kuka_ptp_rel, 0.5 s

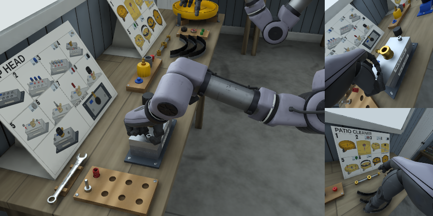R joints 25 -7 123 153 106 -139, 554 -177 1076, 28 18 -94, 62 -78 3, 96, tips 15 -12 123, 26 105 124, 5 106 125, -16 106 122, -40 102 103. L joints 19 41 87 61 -75 -33, 538 471 926, 0 1 -100, -85 53 0, 5, tips 18 -32 109, 22 -58 111, 5 -45 63, -12 -43 56, -28 -40 51. Torso joints 569. Base. Camera 339 1052 1474, 21 -78 -59, -97 -26 0

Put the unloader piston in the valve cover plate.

L: PTP_REL {A1 2.12, A2 2.45, A3 1.06, A4 1.19, A5 -1.11, A6 1.03}
L: GRIP(14.5)
L: SET_thumb({thumb_x -1.8, thumb_y 6.1, thumb_z -0.1})
L: SET_index({index_x 1.2, index_y -8.7, index_z -0.3})
L: SET_middle({middle_x 0.0, middle_y 0.6, middle_z 7.8})
L: SET_ring({ring_x 0.0, ring_y 2.3, ring_z 7.4})
L: SET_little({little_x -0.1, little_y 1.7, little_z 5.7})
